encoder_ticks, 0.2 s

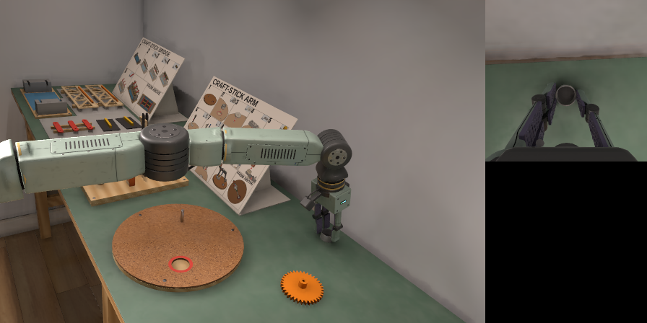R joints 20 94 91 25 94 79 154, 887 -413 12, 24 -9 -97, -34 -94 0, 36. Torso joints 608. Base. Camera 82 -665 560, 74 51 -44, 61 -78 13
2281,3112,3083,2333,3118,2948,3798,36,608,0,0,2048

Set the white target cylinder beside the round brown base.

2281,3112,3083,2333,3118,2948,3798,25,608,0,0,2048
